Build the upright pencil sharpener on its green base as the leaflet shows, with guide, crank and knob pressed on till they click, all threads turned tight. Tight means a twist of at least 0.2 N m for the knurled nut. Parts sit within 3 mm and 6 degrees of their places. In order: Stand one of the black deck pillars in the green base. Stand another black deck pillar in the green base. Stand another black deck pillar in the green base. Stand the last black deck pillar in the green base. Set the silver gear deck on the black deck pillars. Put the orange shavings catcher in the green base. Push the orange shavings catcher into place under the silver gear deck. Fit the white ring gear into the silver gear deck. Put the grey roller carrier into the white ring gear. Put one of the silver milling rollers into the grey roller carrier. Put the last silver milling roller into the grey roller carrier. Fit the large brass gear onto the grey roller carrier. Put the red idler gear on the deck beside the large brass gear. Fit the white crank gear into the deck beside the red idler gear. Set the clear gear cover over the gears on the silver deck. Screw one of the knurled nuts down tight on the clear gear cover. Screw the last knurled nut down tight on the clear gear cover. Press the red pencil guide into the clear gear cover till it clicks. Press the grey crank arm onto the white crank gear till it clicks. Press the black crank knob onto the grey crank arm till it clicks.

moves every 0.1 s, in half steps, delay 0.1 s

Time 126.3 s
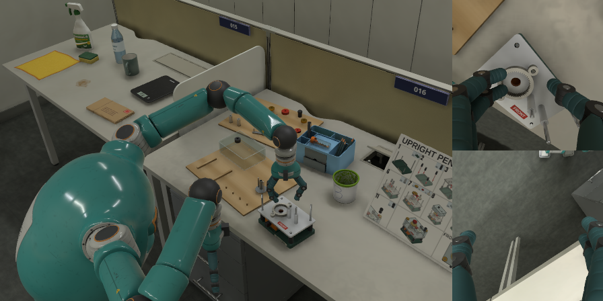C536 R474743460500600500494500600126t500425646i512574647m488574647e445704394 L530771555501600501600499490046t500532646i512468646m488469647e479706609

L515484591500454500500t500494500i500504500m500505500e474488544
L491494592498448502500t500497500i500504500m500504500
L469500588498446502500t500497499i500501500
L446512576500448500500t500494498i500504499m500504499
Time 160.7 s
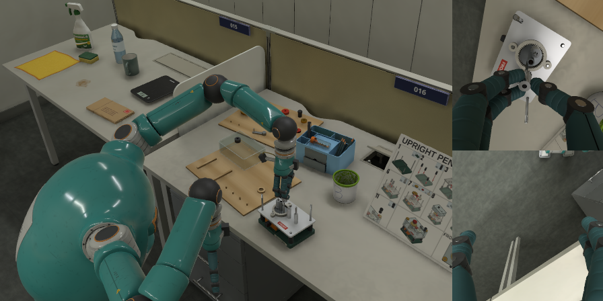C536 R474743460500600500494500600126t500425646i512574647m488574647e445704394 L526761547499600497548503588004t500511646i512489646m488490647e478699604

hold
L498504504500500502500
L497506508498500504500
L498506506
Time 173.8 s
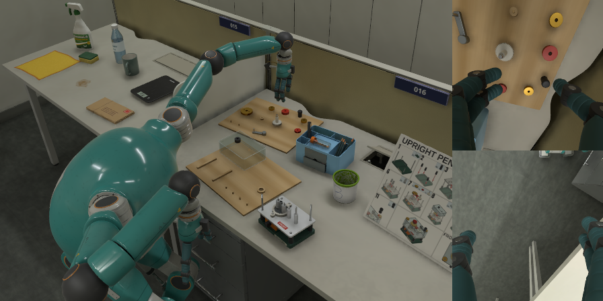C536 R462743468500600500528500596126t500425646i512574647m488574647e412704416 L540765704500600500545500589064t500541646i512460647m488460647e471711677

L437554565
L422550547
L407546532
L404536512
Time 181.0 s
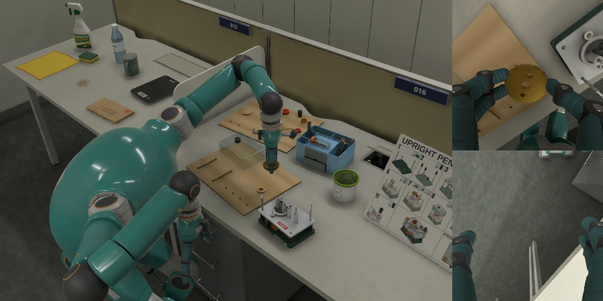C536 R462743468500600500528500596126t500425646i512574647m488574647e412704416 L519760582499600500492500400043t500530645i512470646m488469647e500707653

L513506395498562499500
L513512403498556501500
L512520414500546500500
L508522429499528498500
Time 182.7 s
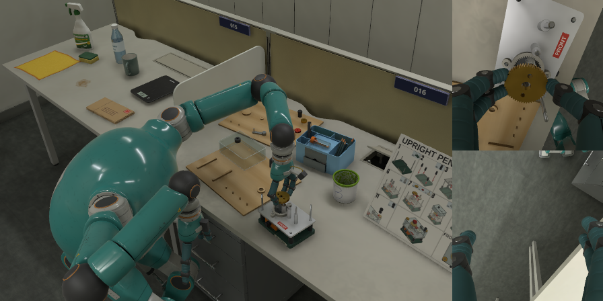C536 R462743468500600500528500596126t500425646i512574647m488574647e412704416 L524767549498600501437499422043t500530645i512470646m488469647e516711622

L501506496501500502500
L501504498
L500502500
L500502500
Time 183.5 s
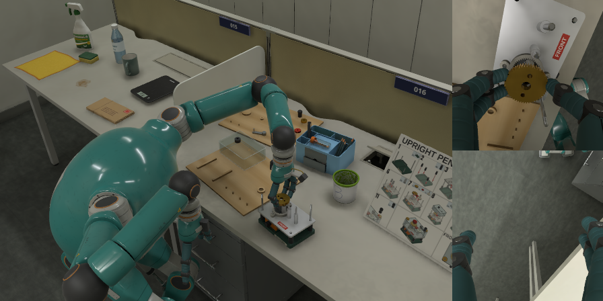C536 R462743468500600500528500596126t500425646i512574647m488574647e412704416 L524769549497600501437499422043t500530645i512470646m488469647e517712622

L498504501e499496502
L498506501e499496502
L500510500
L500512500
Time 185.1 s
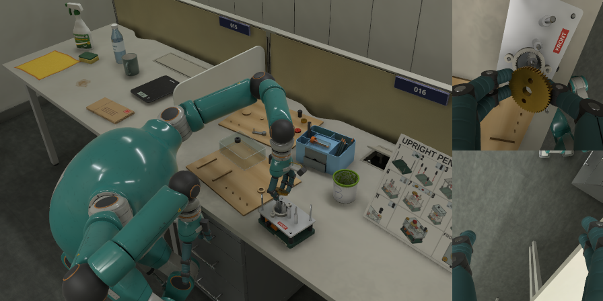C536 R462743468500600500528500596126t500425646i512574647m488574647e412704416 L523763551497600501437499422028t500522644i512477646m488477645e515709625

L470494593t500496500i500505499m500505499e458492597
L466508594499500498500t500496500m500505499e450494597
L467526592499500498500t500496499i500505499m500505499
L470540587t500496499m500505499
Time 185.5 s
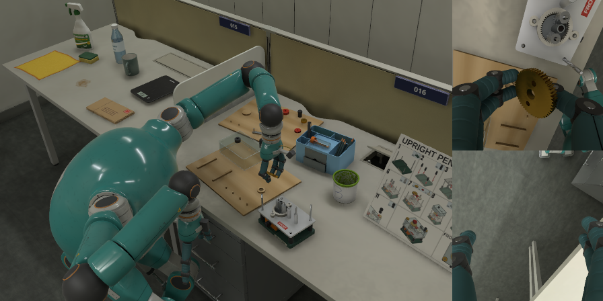C536 R462743468500600500528500596126t500425646i512574647m488574647e412704416 L517762570499600500437500422018t500517644i512482645m488482645e507707644

L475556575500502500500i500504499
L480564562t500497500i500503500m500503500
L484560542500500500500i500503500m500503500
L492546523t500498500
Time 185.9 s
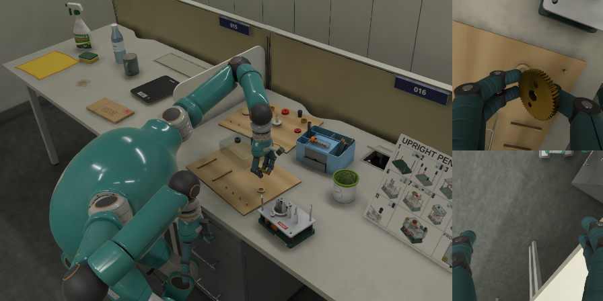C536 R462743468500600500528500596126t500425646i512574647m488574647e412704416 L511773587499600500437500423011t500514643i512486645m488486644e496711660

L496526509t500498500i500504499m500504499
L499508502t500497500i500504499m500504499
L500500500
Lt500497499i500503499m500503499
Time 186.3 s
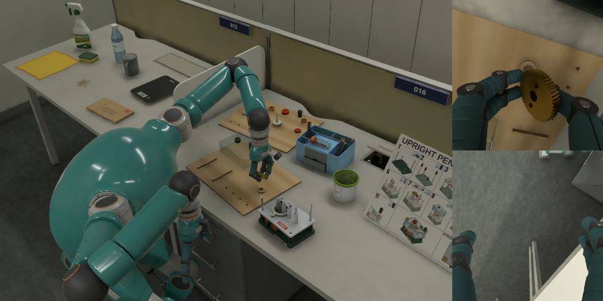C536 R462743468500600500528500596126t500425646i512574647m488574647e412704416 L510780590499600500437500422007t500512644i512488645m488488644e493713662

L501502502i500503499m500503499
L504512507t500497499
L506524513t500498500
L507530517
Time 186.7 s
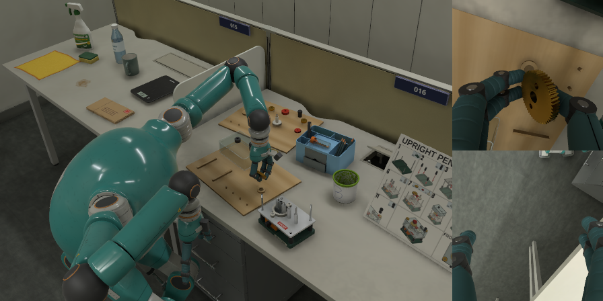C536 R462743468500600500528500596126t500425646i512574647m488574647e412704416 L510781590499600500437499423004t500510644i512490644m488489644e493713663

L506530515499500498500t500498500i500503500m500503500
L505526509
L501520504t500497499i500504499m500503499
L501516502t500496499m500504499
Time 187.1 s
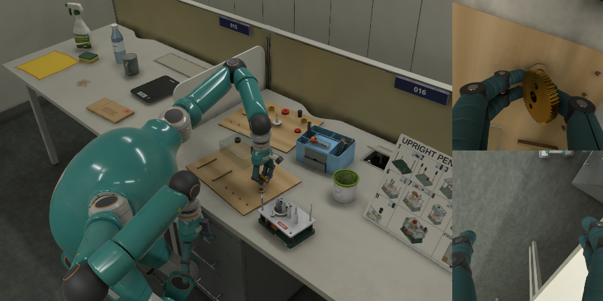C536 R462743468500600500528500596126t500425646i512574647m488574647e412704416 L511787593500600500437500422003t500510644i512490645m488490645e492715664

L500514500i500504499
hold
L500502500i500504499m500504499
Lt500496499
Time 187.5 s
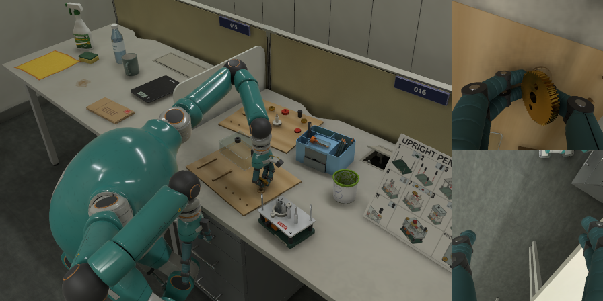C536 R462743468500600500528500596126t500425646i512574647m488574647e412704416 L511790594500600500437500422000t500509644i512492645m488491645e492716664

hold
L500500500t500497499
Lt500501500i500501500m500501500
Lt500502500i500499500m500498500
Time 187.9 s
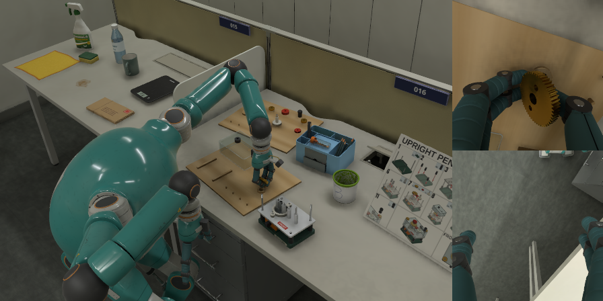C536 R462743468500600500528500596126t500425646i512574647m488574647e412704416 L511791594500600500437500422000t500507644i512493645m488493644e492716664

Lt500504500i500497500m500497500
Lt500505500i500495500m500496500
Lt500505500i500495500m500495500
Lt500516501i500485501m500485501
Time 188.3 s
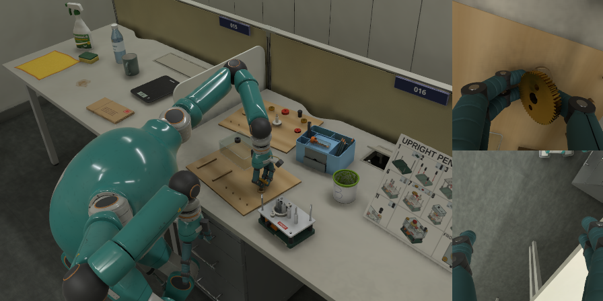C536 R462743468500600500528500596126t500425646i512574647m488574647e412704416 L511791594500600500437500422003t500510644i512490645m488490645e492716664

Lt500527501i500474501m500473501
Lt500538499i500464499m500464500
Lt500537497i500476500m500477500
Lt500519498i500489500m500490500
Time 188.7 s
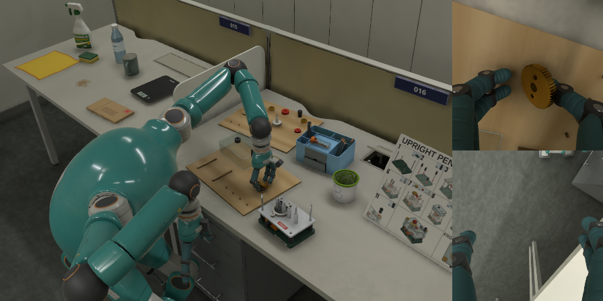C536 R462743468500600500528500596126t500425646i512574647m488574647e412704416 L511790594500600500437500422053t500536645i512466646m488466646e492715664

Lt500502501i500499501
Lt500491503m500501501
Lt500491502
Lt500494501
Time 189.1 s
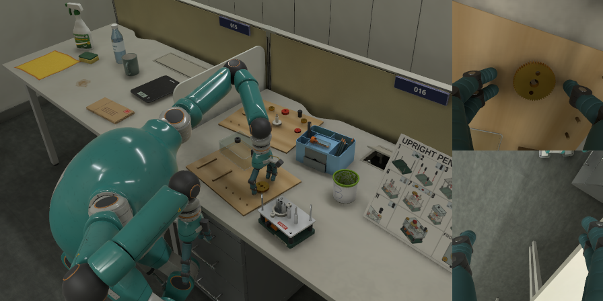C536 R462743468500600500528500596126t500425646i512574647m488574647e412704416 L511790594500600500437500422079t500551645i512455647m488455646e492716664

hold
hold
L499500498
L499500496
L497500497
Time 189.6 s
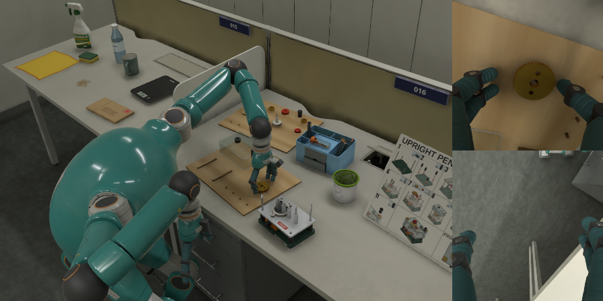C536 R462743468500600500528500596126t500425646i512574647m488574647e412704416 L511791594500600500437500422073t500546646i512456647m488456647e493716664

L497500497
L497500497
L497500497
L497500497
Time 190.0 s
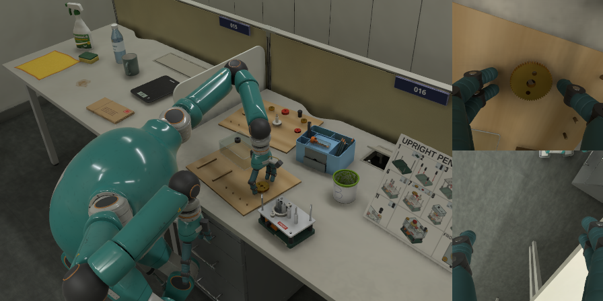C536 R462743468500600500528500596126t500425646i512574647m488574647e412704416 L511791593500600500437500422073t500546646i512456647m488456647e493716664

L499500496
L499500496
L497500497
L497500497
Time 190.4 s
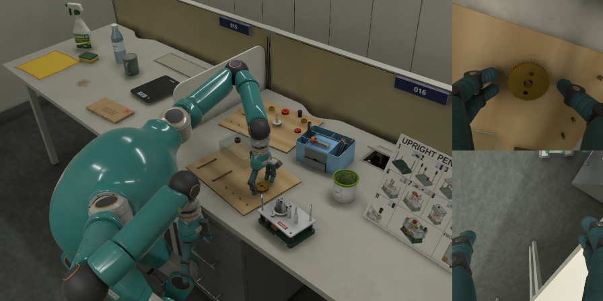C536 R462743468500600500528500596126t500425646i512574647m488574647e412704416 L510791592500600500437500422073t500546646i512456647m488456647e494716663

L497500497
L497500497
L497500497
L497500497
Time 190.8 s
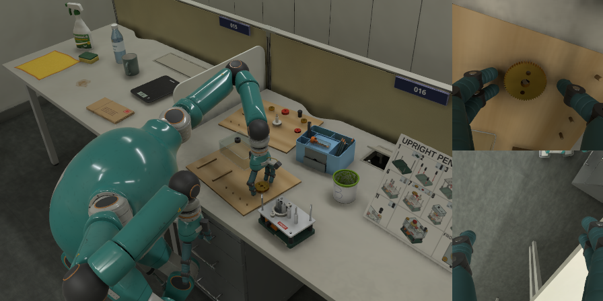C536 R462743468500600500528500596126t500425646i512574647m488574647e412704416 L510791591500600500437500422073t500546646i512456647m488456647e494716663

L497502497
L497504497
L497506497
L497506497
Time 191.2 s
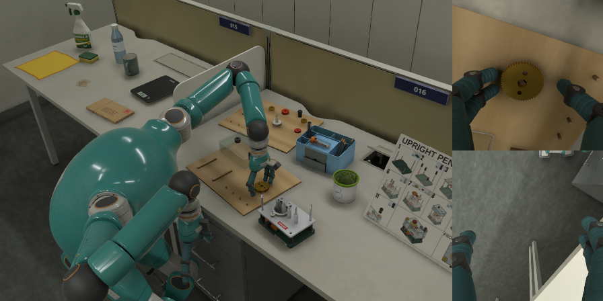C536 R462743468500600500528500596126t500425646i512574647m488574647e412704416 L509791591500600500437500422073t500546646i512456647m488456647e495716662

L497504497e503492495
Le501494498
hold
hold
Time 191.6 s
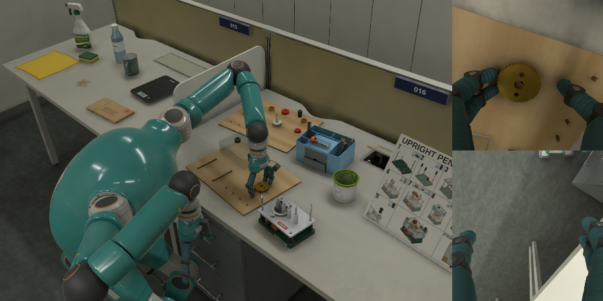C536 R462743468500600500528500596126t500425646i512574647m488574647e412704416 L509792590500600500437500422073t500546646i512456647m488456647e495716661

hold
L503500503
L508498506
L508498508
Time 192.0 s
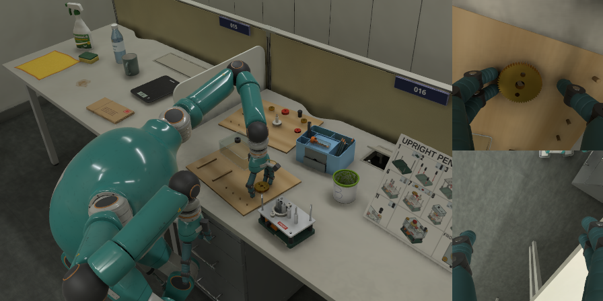C536 R462743468500600500528500596126t500425646i512574647m488574647e412704416 L509792590500600500437500422073t500546646i512456647m488456647e495716662

L508498508
hold
hold
hold
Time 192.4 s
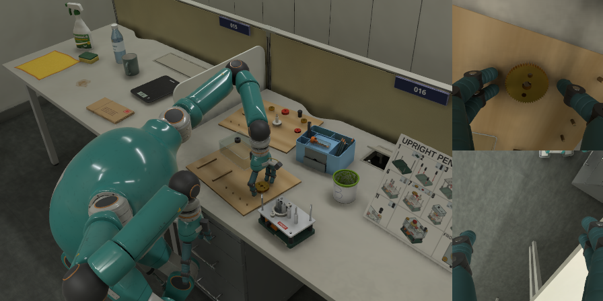C536 R462743468500600500528500596126t500425646i512574647m488574647e412704416 L510791592500600500437500422073t500546646i512456647m488456647e494716663

Lt500496500i500505500m500505500
hold
Lt500496500i500505500m500505500
Lt500495500i500505500m500505500
Lt500495500i500505500m500505500
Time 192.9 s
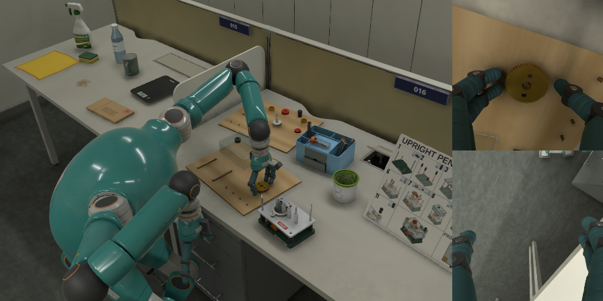C536 R462743468500600500528500596126t500425646i512574647m488574647e412704416 L510791592500600500437500422064t500542646i512461647m488461647e494716663

Lt500495500i500505500m500505500
Lt500495500i500505500m500505500
Lt500495500i500505500m500505500
Lt500495500i500505500m500505500
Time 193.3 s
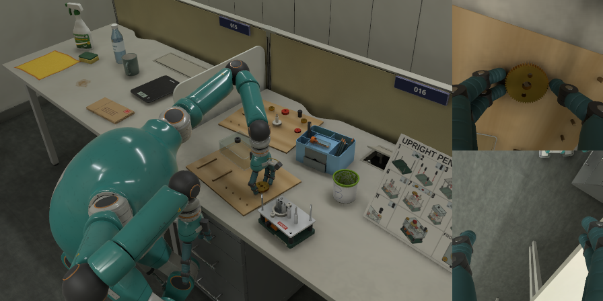C536 R462743468500600500528500596126t500425646i512574647m488574647e412704416 L510791592500600500437500422052t500535646i512466647m488466647e494716662

Lt500495500i500505500m500505500
Lt500495500i500505500m500506500
Lt500499500i500501500m500501500
Lt500496499i500503499m500503499
Lt500493498i500505498m500506498
Lt500490497i500507498m500508498
Lt500491498
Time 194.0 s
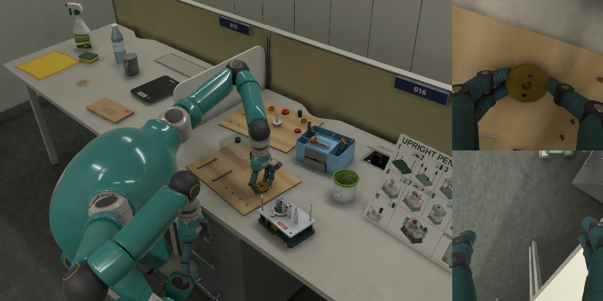C536 R462743468500600500528500596126t500425646i512574647m488574647e412704416 L510791592500600500437500422044t500531645i512471646m488470647e494716662

Lt500491498i500507499
hold
L500496500
L500490500
L500482500
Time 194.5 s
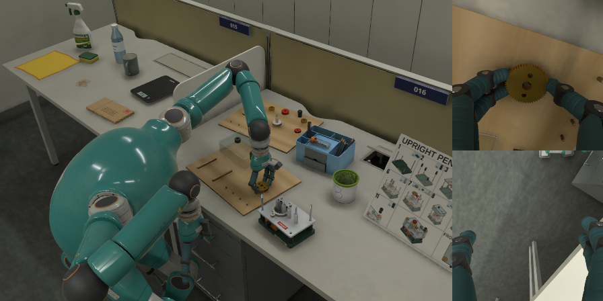C536 R462743468500600500528500596126t500425646i512574647m488574647e412704416 L510791592500600500437500422043t500531645i512471646m488470647e494716662

L500474500
L500474500
hold
hold
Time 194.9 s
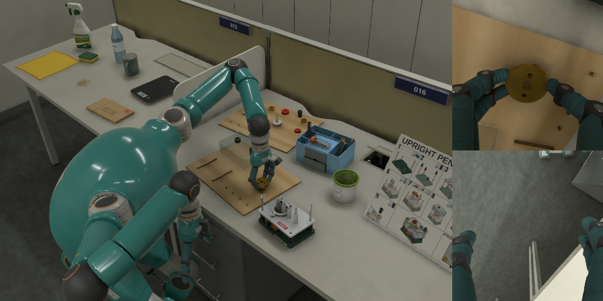C536 R462743468500600500528500596126t500425646i512574647m488574647e412704416 L510786592500600500437500423043t500531645i512471646m488470647e493714663

hold
L504474491
L506446478
L512428459
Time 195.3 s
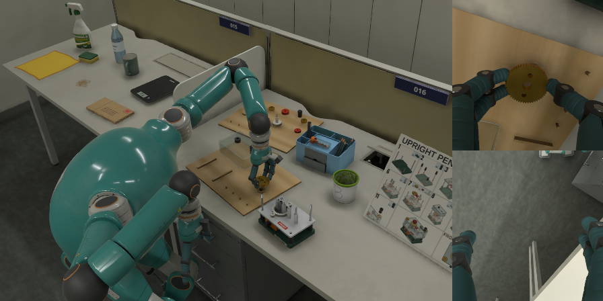C536 R462743468500600500528500596126t500425646i512574647m488574647e412704416 L511784591500600500437500422043t500531645i512471646m488470647e493714663

L518420443e539478452
L522422430e548474433
L525432418500502500500
L527448410
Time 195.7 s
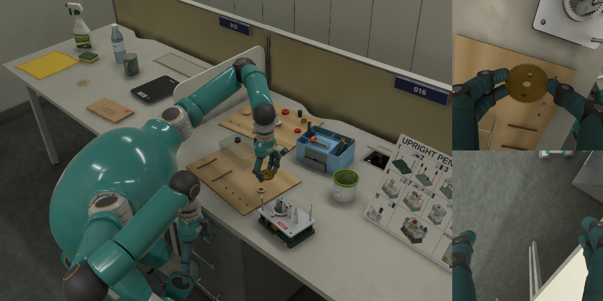C536 R462743468500600500528500596126t500425646i512574647m488574647e412704416 L515766577500600500437500423043t500531645i512471646m488470647e501709653

L529464403500502500500
L531490402
L528514407e537504409
L521534434499502498500e524510437
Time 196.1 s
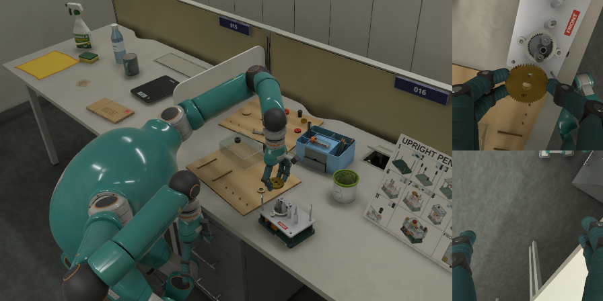C536 R462743468500600500528500596126t500425646i512574647m488574647e412704416 L521761557500600500436500423043t500531645i512471646m488470647e512708633

L512540461e514514467
L504528484
hold
L500500500498500501500
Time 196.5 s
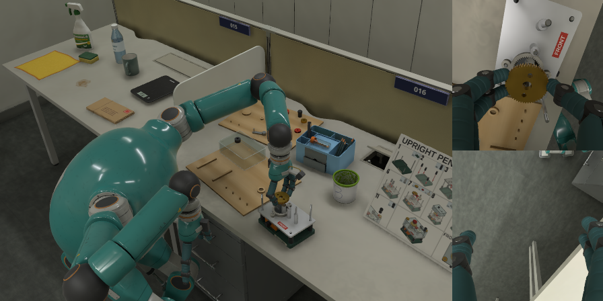C536 R462743468500600500528500596126t500425646i512574647m488574647e412704416 L524767549501600500435501424043t500531645i512471646m488470647e516710623

hold
hold
L500502500
L500504500
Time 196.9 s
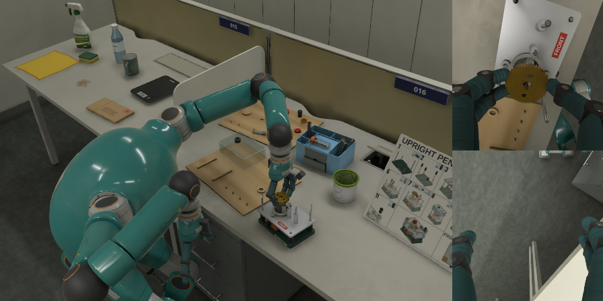C536 R462743468500600500528500596126t500425646i512574647m488574647e412704416 L524767549500600499435500424043t500531645i512471646m488470647e516710623

L500504500
L500504500
hold
L500502500
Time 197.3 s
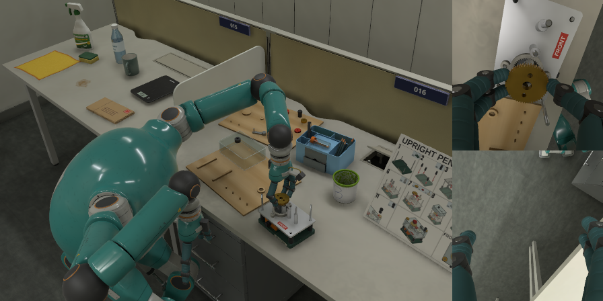C536 R462743468500600500528500596126t500425646i512574647m488574647e412704416 L524769549500600499435500424043t500531645i512471646m488470647e516711623

L500504500
L500504500
L500504500
L500504500
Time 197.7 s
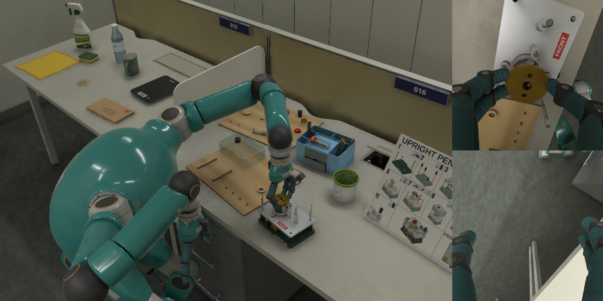C536 R462743468500600500528500596126t500425646i512574647m488574647e412704416 L524769549500600499435500424043t500531645i512471646m488470647e516711623

hold
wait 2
L500502500
L500504500
L500506500
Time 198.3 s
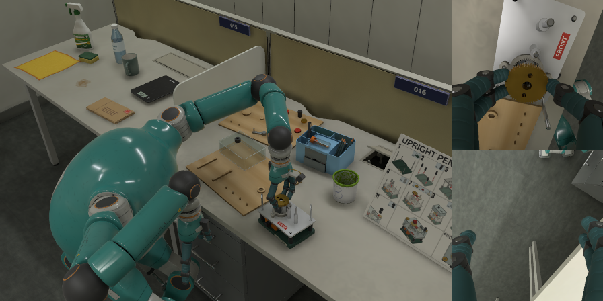C536 R462743468500600500528500596126t500425646i512574647m488574647e412704416 L524770549500600499435500424043t500531645i512471646m488470647e516711623

L500506500
L500504500
hold
L500500500
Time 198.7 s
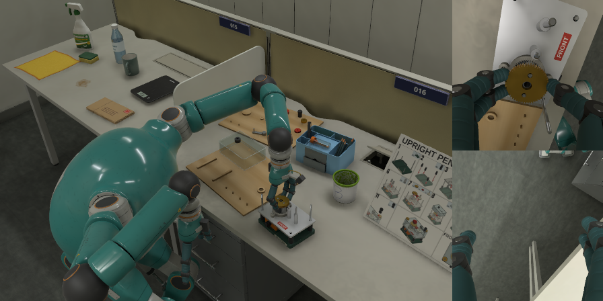C536 R462743468500600500528500596126t500425646i512574647m488574647e412704416 L524771549500600499435500424043t500531645i512471646m488470647e516712624

hold
L500500500t500493499i500505499m500506499
Lt500498500i500502500m500502500
Lt500501500i500499500m500499500
Lt500502500i500498500m500498500
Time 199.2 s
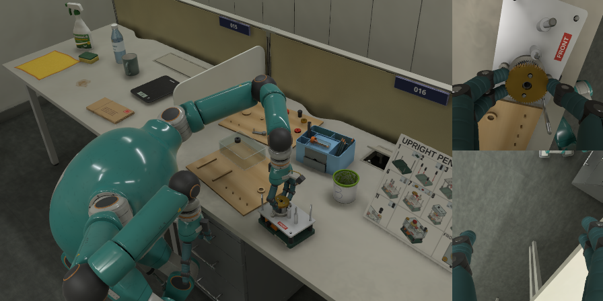C536 R462743468500600500528500596126t500425646i512574647m488574647e412704416 L524771549500600499435500424046t500532646i512470647m488469647e516712623

Lt500503500i500496500m500496500
Lt500504500i500496500m500496500
Lt500507500i500492500m500493500
hold
hold
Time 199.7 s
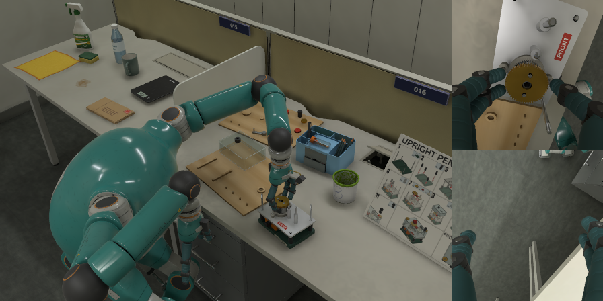C536 R462743468500600500528500596126t500425646i512574647m488574647e412704416 L524771549500600499435500424057t500538646i512464647m488464647e516712623

Li500498500
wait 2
L500498500
L500488500
L500476500
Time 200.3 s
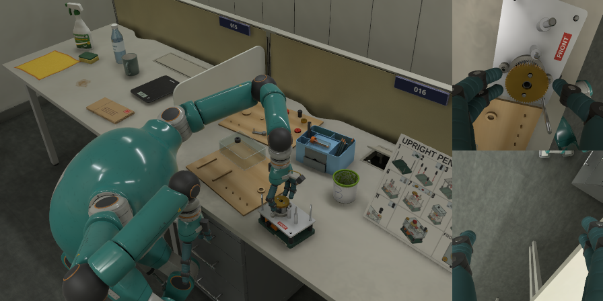C536 R462743468500600500528500596126t500425646i512574647m488574647e412704416 L524771549500600499435500424062t500540646i512461647m488461647e516712623

L500466500
L500464500
L500476500502500501500
hold
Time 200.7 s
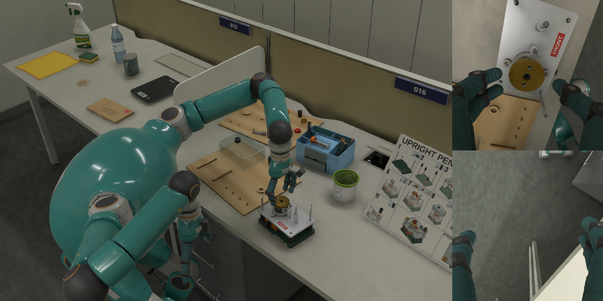C536 R462743468500600500528500596126t500425646i512574647m488574647e412704416 L524764549500600499435500424062t500540646i512461647m488461647e516709623

L500500500500500500500
hold
hold
hold
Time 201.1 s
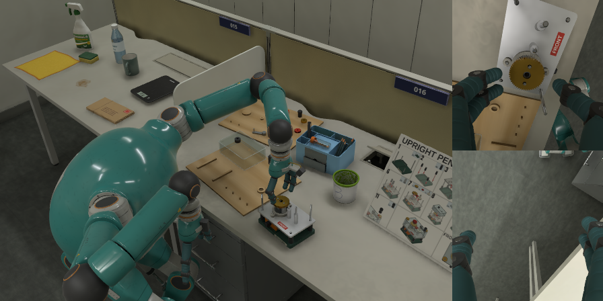C536 R462743468500600500528500596126t500425646i512574647m488574647e412704416 L524764549500600500435500424062t500540646i512461647m488461647e516709623

Lt500505501i500495501m500495501
Lt500516503i500483502m500483502
Lt500526502i500477502m500477502
Lt500529499i500471499m500471499
hold
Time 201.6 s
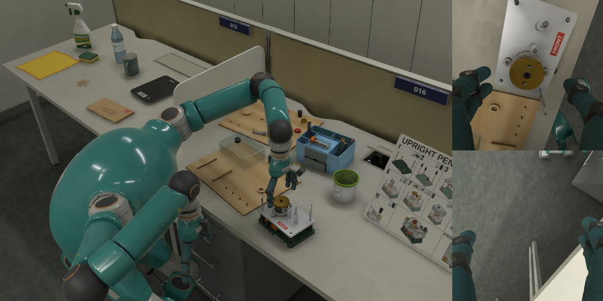C536 R462743468500600500528500596126t500425646i512574647m488574647e412704416 L524764549500600500435500424101t500560648i512442649m488442649e516709623

Lt500510497
hold
hold
L475492509t500496500i500503499m500503499
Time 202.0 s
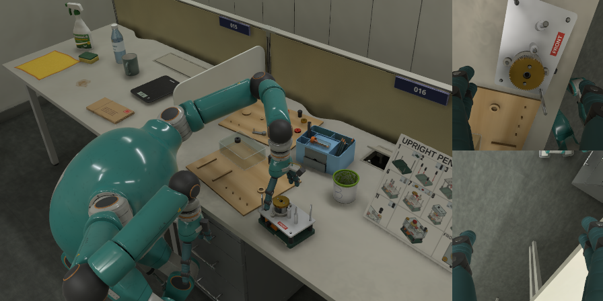C536 R462743468500600500528500596126t500425646i512574647m488574647e412704416 L524764549500600500435500424126t500575646i512427647m488427647e516709623

L445482517t500487500i500511499m500511499
L423472529500498500500i500511499e484476531
L414466542501494502500t500490500i500511500m500511500e478470539
L417462554501490502500t500493500i500512500m500511500e471470554
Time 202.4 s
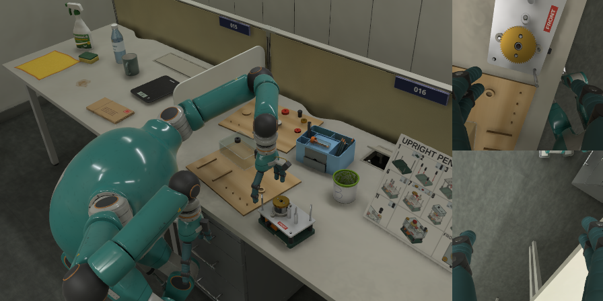C536 R462743468500600500528500596126t500425646i512574647m488574647e412704416 L514761553500600500435500424110t500564646i512437647m488436647e514706627

L424460564501488502500t500495500i500512500m500512500e465474561
L436458576501486502500t500495500i500511500m500511500e457478570
L449456585501484502500t500494500i500512497m500511498e448484581
L461458592501482502500t500493499i500512492m500512493e437492588
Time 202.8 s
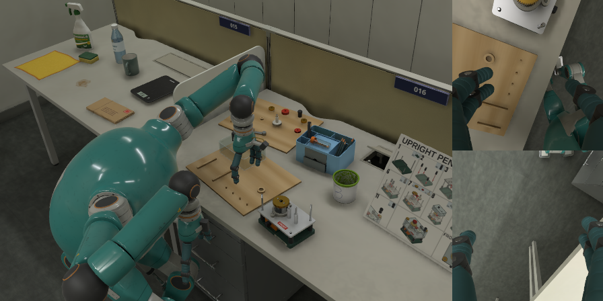C536 R462743468500600500528500596126t500425646i512574647m488574647e412704416 L496751569501600500444500417088t500556646i512451647m488451647e506700640

L473462597501480502500t500492499i500513487m500512488e427502591
L484464602502478501500t500491498i500512487m500512486
L495464603502478501500t500491494i500511491m500511490
L508468604498478501500t500491491i500505496m500509495
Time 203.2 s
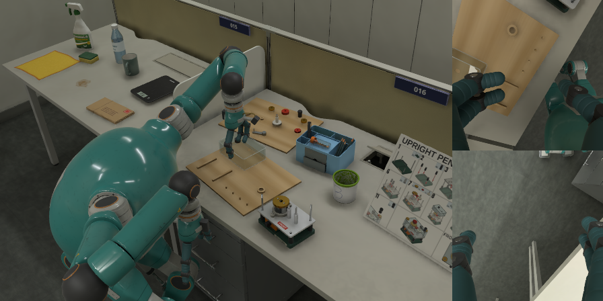C536 R462743468500600500528500596126t500425646i512574647m488574647e412704416 L491744587501600499455500411064t500547645i512467635m488466635e490701660

L520470604496476499500t500489488i500503499m500503499
L538474600489474497500t500489489i500503500m500503500
L553478593483474492500t500491493m500502500
L560486591487476491500t500493497e430532532
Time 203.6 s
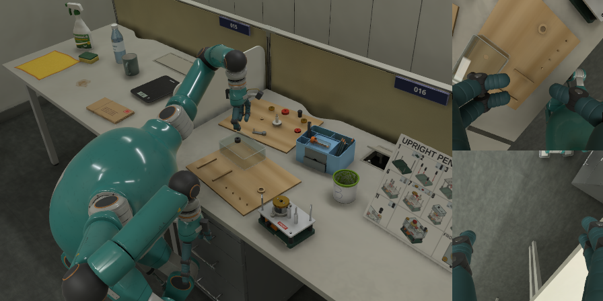C536 R462743468500600500528500596126t500425646i512574647m488574647e412704416 L496737611503600492474493404041t500532631i512473631m488473631e469707676

L564492590493476491500t500504504i500502499m500502499
L564500590498478492500t500506503i500501500m500501500
L560506591502480493500t500498499
L555512593505480496500t500494497
